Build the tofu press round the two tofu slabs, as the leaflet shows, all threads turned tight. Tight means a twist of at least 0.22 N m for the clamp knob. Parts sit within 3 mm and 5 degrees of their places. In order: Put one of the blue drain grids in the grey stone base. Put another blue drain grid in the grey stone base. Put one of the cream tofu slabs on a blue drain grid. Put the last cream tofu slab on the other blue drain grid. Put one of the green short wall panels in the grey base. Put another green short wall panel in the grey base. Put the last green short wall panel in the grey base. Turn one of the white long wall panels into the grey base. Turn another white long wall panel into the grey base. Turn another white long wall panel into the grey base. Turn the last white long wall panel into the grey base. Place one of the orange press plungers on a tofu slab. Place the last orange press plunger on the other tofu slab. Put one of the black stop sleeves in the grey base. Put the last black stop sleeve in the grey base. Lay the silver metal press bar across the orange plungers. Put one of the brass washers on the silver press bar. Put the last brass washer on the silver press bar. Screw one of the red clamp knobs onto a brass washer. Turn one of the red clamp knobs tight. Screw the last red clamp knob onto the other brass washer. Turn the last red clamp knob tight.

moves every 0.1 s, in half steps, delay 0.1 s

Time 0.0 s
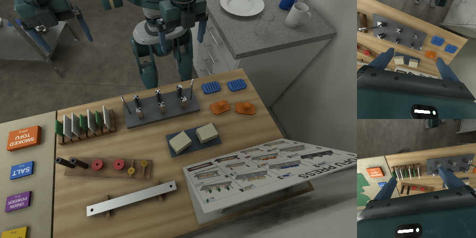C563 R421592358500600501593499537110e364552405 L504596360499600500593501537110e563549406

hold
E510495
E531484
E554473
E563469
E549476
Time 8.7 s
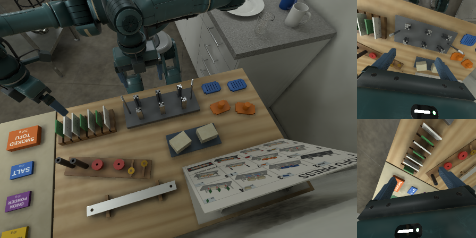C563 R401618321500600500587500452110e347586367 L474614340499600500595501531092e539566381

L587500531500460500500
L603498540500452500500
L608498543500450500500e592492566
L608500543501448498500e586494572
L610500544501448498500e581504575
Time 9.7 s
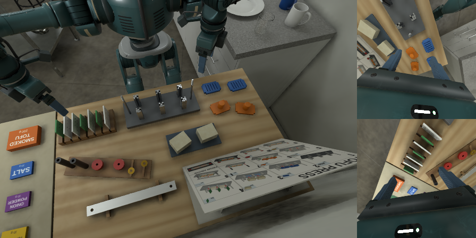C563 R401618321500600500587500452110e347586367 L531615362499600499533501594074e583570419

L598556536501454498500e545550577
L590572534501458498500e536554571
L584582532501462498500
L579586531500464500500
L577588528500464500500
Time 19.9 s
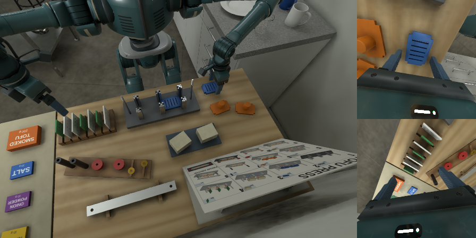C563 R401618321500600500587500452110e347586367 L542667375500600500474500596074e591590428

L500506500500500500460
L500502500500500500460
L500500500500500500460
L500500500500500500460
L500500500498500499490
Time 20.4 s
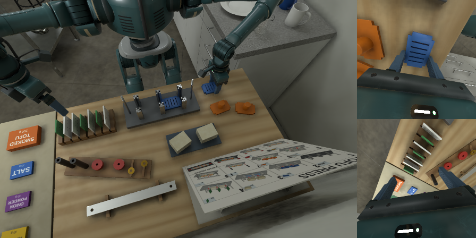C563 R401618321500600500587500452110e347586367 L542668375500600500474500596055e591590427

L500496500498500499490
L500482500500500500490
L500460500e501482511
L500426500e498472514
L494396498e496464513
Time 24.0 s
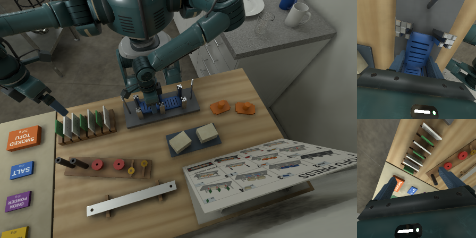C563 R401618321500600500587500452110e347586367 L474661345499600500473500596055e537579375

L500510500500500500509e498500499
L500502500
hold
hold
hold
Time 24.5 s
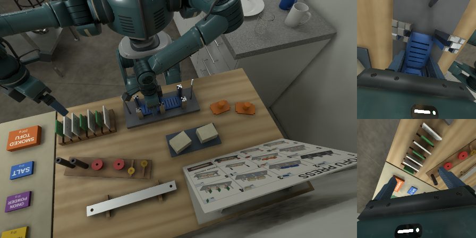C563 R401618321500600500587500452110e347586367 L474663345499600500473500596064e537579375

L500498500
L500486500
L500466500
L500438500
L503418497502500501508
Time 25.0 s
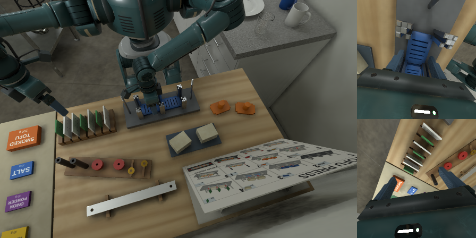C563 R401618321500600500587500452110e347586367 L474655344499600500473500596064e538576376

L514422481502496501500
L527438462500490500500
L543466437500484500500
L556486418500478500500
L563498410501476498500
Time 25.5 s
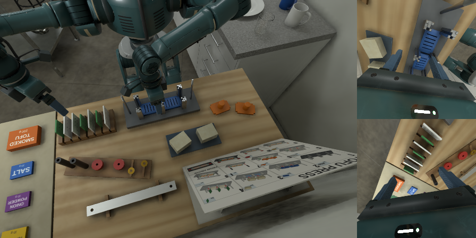C563 R401618321500600500587500452110e347586367 L483641331499600500462499592072e541573378

L564500408501476498500
L561502409498476499500
L560504413498478499500
L549518429501482498500
L533532449499488498500
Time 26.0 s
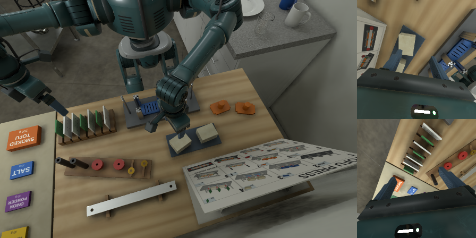C563 R401618321500600500587500452110e347586367 L500643307499600501443499582072e534582373

L516538473498494499500
L505534489
L501520498
L498506499
hold
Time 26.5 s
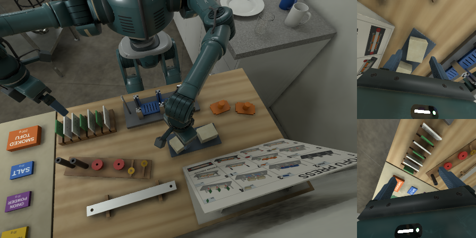C563 R401618321500600500587500452110e347586367 L502650304500600500441500580072e533587372

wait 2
L502508501500498500500
L505516504
L503530503
L502540501
L500546500
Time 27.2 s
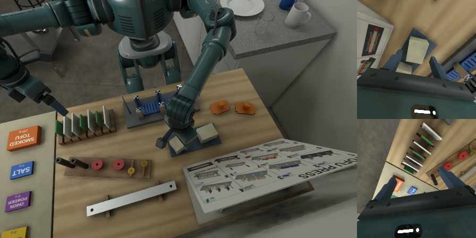C563 R401618321500600500587500452110e347586367 L503655304500600500440500580072e534590371

L500544500e497516497
L500534500
L500518500498500499473
L500508500
hold
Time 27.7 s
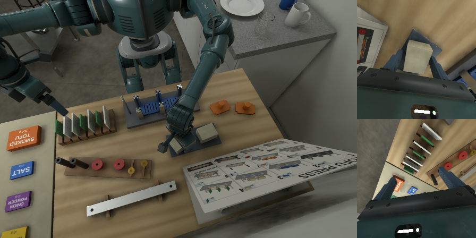C563 R401618321500600500587500452110e347586367 L503663304500600500440500580061e533592371

hold
hold
hold
L500498500
L500484500
L497464503500502500500
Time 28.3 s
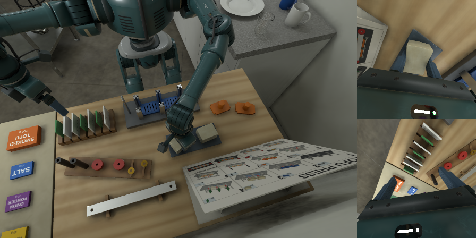C563 R401618321500600500587500452110e347586367 L503663304500600500440500580046e534592371

L484432518500506500500
L471406537500510500500
L457404556500514500500
L442416571500518500500
L433442581502522499500
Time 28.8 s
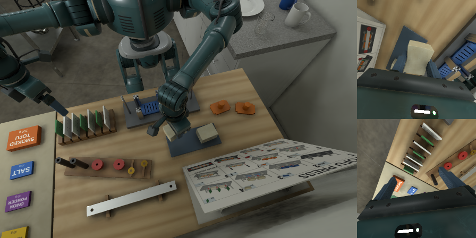C563 R401618321500600500587500452110e347586367 L495642314500600499448501585046e538576376

L427464589502524499500e499454518
L424484593500524500500
L427498589500524500500
L440508572502520501500
L456518552502514501500
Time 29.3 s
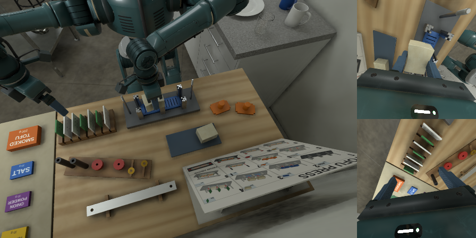C563 R401618321500600500587500452110e347586367 L475636338501600499468501595046e536568379

L475526528
L491530510
L499522502
hold
hold
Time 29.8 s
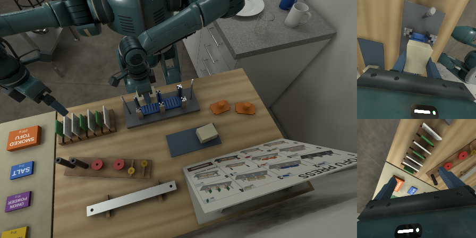C563 R401618321500600500587500452110e347586367 L471642344500600500472500596046e535570378

L500498500500502500500
hold
hold
L500502500
L501504498501500502500
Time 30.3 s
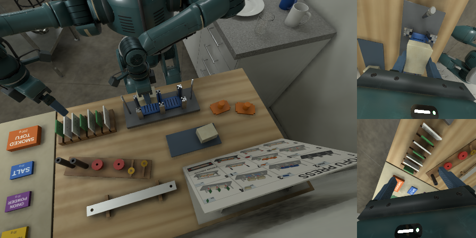C563 R401618321500600500587500452110e347586367 L471642344500600500473500596046e535570378

L501510498
L501514498
L500518500
L499522502
L500530500
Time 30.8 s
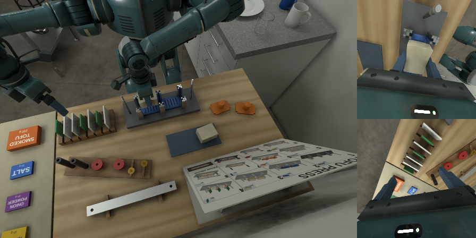C563 R401618321500600500587500452110e347586367 L471646343499600501473499596046e535572377

L500536500
L500540500e493512494
L500538500
L500528500
L500518500500500500516
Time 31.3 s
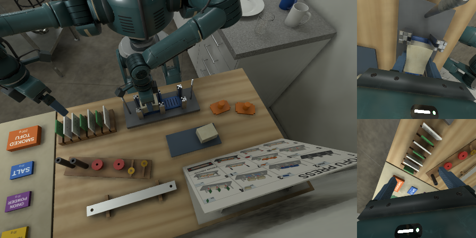C563 R401618321500600500587500452110e347586367 L471656343499600501473499596046e534576375

hold
hold
hold
L500498500
L500482500
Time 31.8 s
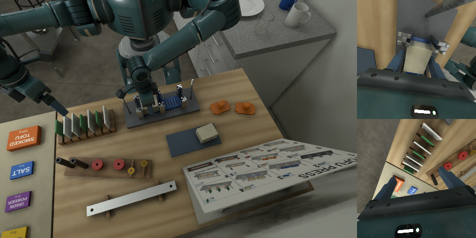C563 R401618321500600500587500452110e347586367 L471657343499600501473499596062e534577375

L502462501500500500510
L509440496
L520430489
L549446474500496500500
L578472460500494500500
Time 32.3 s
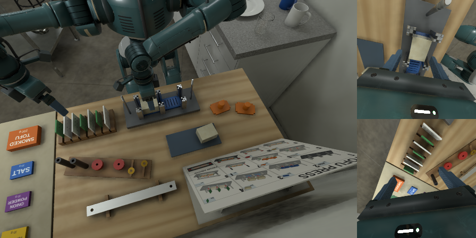C563 R401618321500600500587500452110e347586367 L476643340499600500472500596072e539571378

L598490447500494500500
L608500443500494500500
L612500442500492500500
L610500442501492498500e534512514
L611500440501494498500
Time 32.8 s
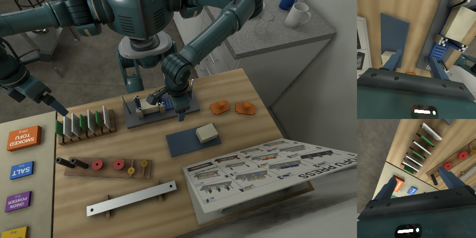C563 R401618321500600500587500452110e347586367 L506641325499600500465499594072e552575383

L606502443498494499500
L588514452498494499500
L568528465501496498500
L537536479501498498500
L513536491
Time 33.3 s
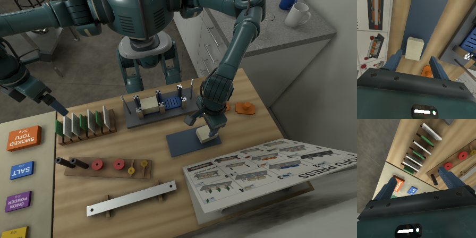C563 R401618321500600500587500452110e347586367 L528647313500600501462499592072e555582382

L501524498
hold
hold
hold
hold
R506500502500494500460 L503506503
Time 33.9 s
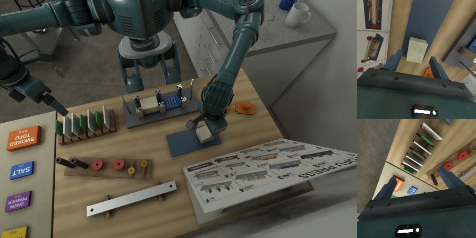C563 R401618321500600500587500452110e347586367 L528650313500600500462500592072e555583382

R515500504500484500460 L507516504500498500500
R528500510500470500460 L507530504
R538502513500456500460 L504542501
R546512513500448500460 L502546499
R550528514500444500460 L501544498
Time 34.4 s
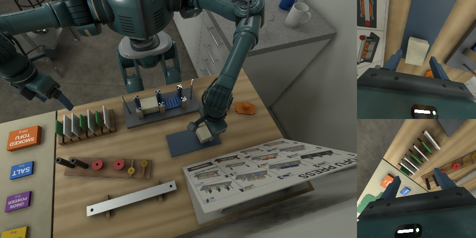C563 R408619323500600500597500477079e350585364 L529657314500600500461500592072e557587381

R548554514500444500460 L500532500
R544578513500450500460e510512486 L500520500500500500473
R535586510500462500461e508518488 L498508499
R523582507498474499500e505524491
R513562504498486499500 L500500500
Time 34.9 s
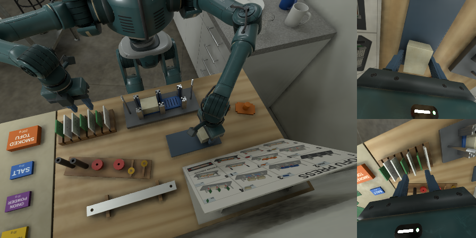C563 R420637327500600500597500522034e353590360 L529664314500600500461500592055e556590381

R504538501
R500516500
hold
R500500500
L500498500
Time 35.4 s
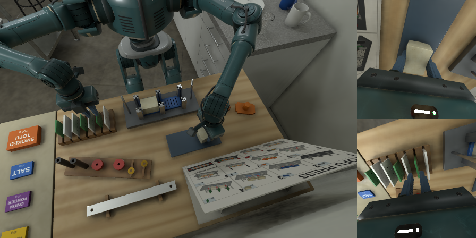C563 R421644327500600500597500526018e353592359 L529664314500600500461500592047e556590381

L499486502
L497466503
L485436515498502501500e507456512
L471412529500504500500
L453410547500506500500
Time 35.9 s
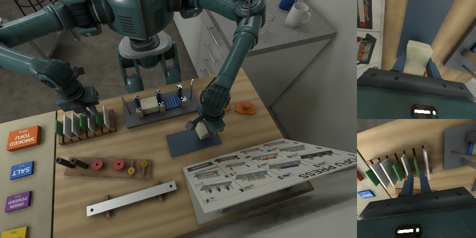C563 R421644327500600500597500526018e353591359 L526651317500600500462500593046e558582383

L436424563500506500500
L427450573500506500500
L421472579500508500500
L419490581502508501500e491472508
L419498579502508501500e483474501
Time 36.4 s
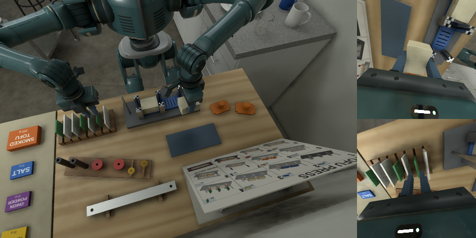C563 R421645327500600500597500526018e353592359 L505638337500600499469501595046e559570389

L428502569500508500500e482482497
L445504553500506500500e483486495
L468512532
L485518515502502501500
L495514505
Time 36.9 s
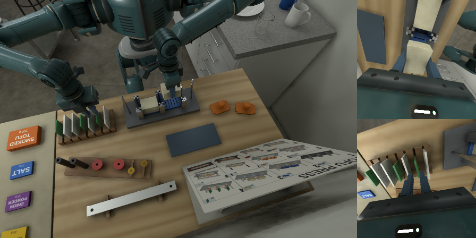C563 R421644327500600500597500526018e353591359 L493641350500600500473500596046e555568388

hold
hold
hold
hold
R501508504 L500502500499498502500
R502516509 L498506499501496502500
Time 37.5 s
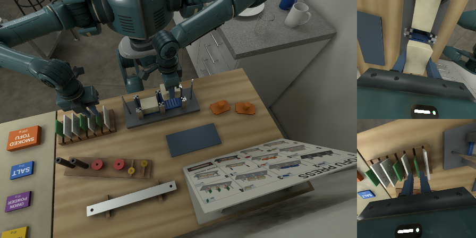C563 R421645327500600500597500526018e353592359 L493642350500600500473500596046e555568387

R502526507 L498510499
R501534502 L500514500
R500530500 L500518500
R501520498500498500483 L500522500
R500510500 L500530500
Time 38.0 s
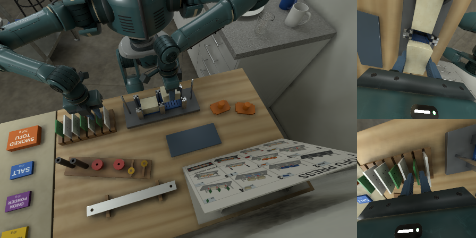C563 R421652328500600500596500527014e353594359 L492646350499600501472499596046e555570386

L500538500
R500500500 L500540500
L500538500
L498526499
L500516500500500500516
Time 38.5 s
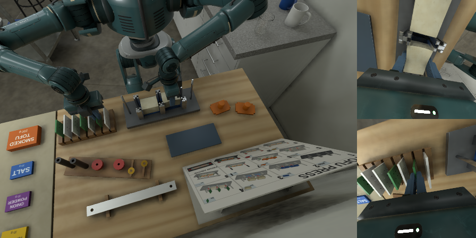C563 R421653328500600500596500527004e353594359 L492656350499600501472499596046e554575384

L500508500
hold
hold
R500496500 L500496500
R500482500 L500484500
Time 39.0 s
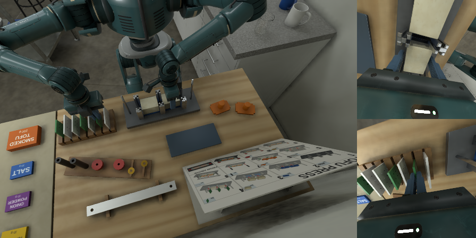C563 R421652328500600500596500527004e353594359 L492657350499600501472499596062e554576383

R500462500 L502464501500500500480
R500428500 L508432502e507466521
R503400503 L517408505e514454533
R518384509 L540400511
R540384513502500501500e537446481 L566408517
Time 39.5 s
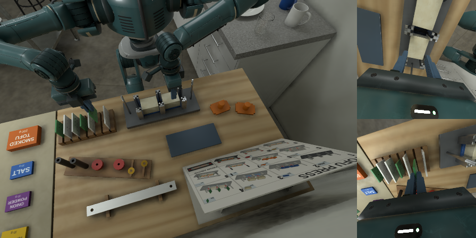C563 R423631329500600499596500527004e355587359 L497637351499600500472499596042e559567391

R567398521 L592430522
R588418527500500500500 L607456526501502498500
R605448532 L613478526
R617472535e595458465 L617494527e564520581
R621490536e600464470 L619500528
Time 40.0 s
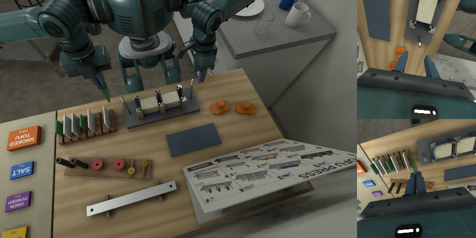C563 R448611336499600500596501527004e376573349 L526626358499600500473500596042e578568412

R619498536e602472477 L617500527
R621502536501498498500e607480483 L617502527
R621504536e611484490 L615502527
R617522535e607494495 L611500525
R611544534e604510498 L602500523
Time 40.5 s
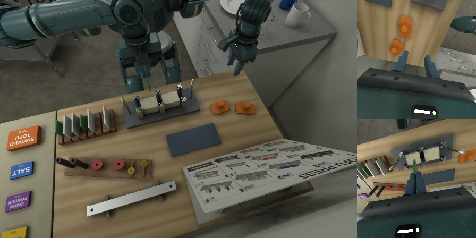C563 R481613346499600500596501527004e407568345 L558626365499600500473500596042e589578433

R602566529501500498500e596524500 L574500517
R590580526e585532501 L545500511
R567568519e563528503 L520500504
R545548511
R522526504
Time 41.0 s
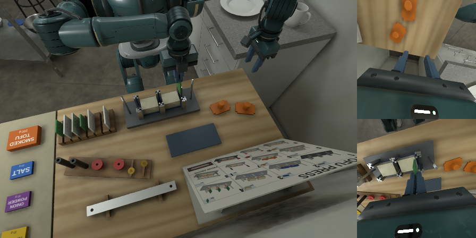C563 R503630353499600500596500527004e428574346 L570627368500600500473500596042e591581439

hold
hold
L500500500
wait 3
R499502502
R499506502500502500500
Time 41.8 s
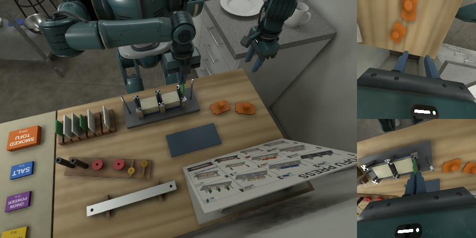C563 R504631353500600500596500527004e429575346 L570626368500600500473500596042e591581439

R499508502
R500508500
R500508500
R500510500
R500510500
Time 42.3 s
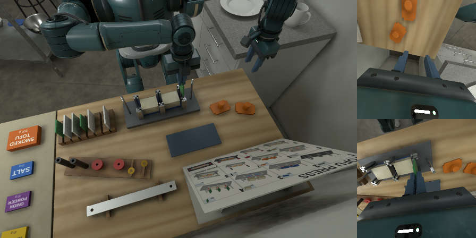C563 R504633353500600500596500526004e429576345 L570626368500600500473500596042e591581439

R500510500
R500510500
R500508500
R500504500
R500502500
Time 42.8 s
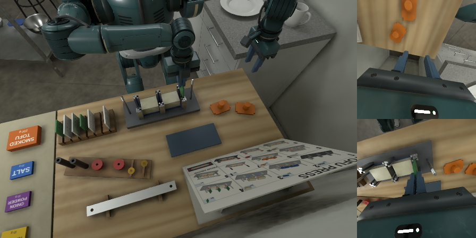C563 R504636353500600500596500526004e429577345 L570626368500600500473500596042e591581439

hold
hold
hold
R500506500
R500512500
R500522500
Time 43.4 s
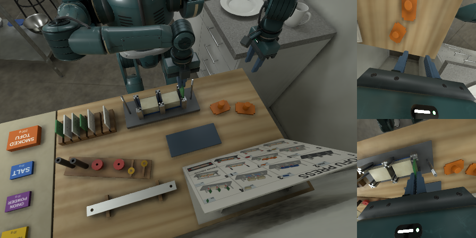C563 R504637353500600500596500526004e429578345 L570626368500600500473500596042e591581439

R500530500
R500536500
R500540500
R500538500
R500534500
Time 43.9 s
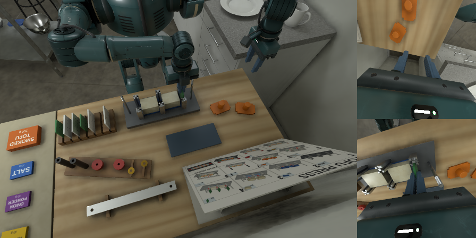C563 R504647353500600500596500526004e430583344 L570626368500600500473500596042e591581439

R500524500
R501514498500500500510
hold
R500502500
hold
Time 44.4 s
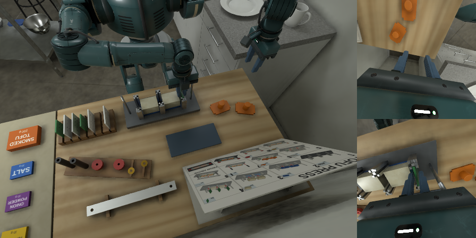C563 R504651353500600500596500527014e430585343 L570626368500600500473500596042e591581439

R500498500
R500484500
R498464499500500500503
R483436495
R463416490
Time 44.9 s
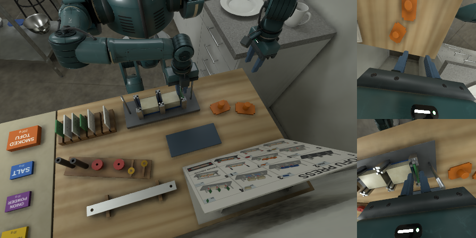C563 R502643353500600500596500526017e428581344 L570626368500600500473500596042e591581439

R437418482
R412434475500500500500e410464495
R397460469e395478495
R390482464e390496498
R388496464
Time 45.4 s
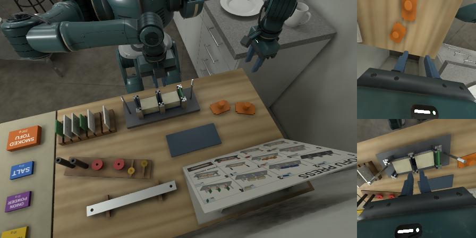C563 R478628346501600500596499526017e403574343 L570626368500600500473500596042e591581439

R385502465
R385502465
R385502465e396516529
R387502466499500502500e400516536
R387500466e407522540
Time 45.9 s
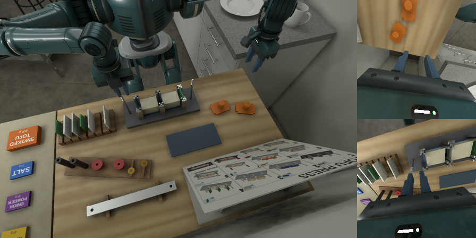C563 R447628336501600500596499526017e372579349 L570626368500600500473500596042e591581439

R385500465e412526546
R387504466e422526548
R389514466
R393528467
R414554473
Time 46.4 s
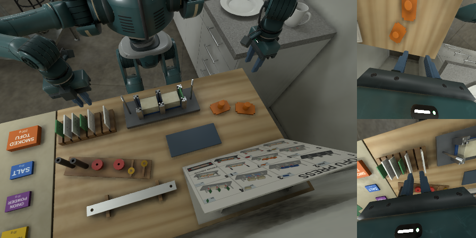C563 R416631327501600500596499527017e350587363 L570626368500600500473500596042e591581439

R437574480
R468564489499502502500
R489544495
R499522498499500502500
R500506500
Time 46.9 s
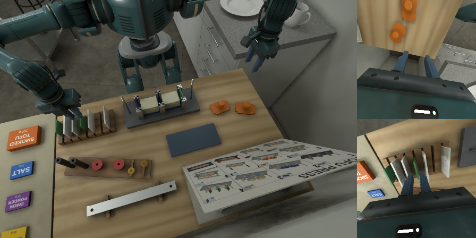C563 R407645324500600500597500526017e346593367 L570626368500600500473500596042e591581439

hold
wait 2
R501506498
R501516498
R501528498
R502534499
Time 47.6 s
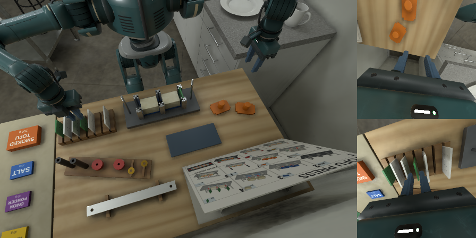C563 R407647324500600500596500526017e346594367 L570626368500600500473500596042e591581439

R500528500
R500518500500500500483
R500510500
hold
hold
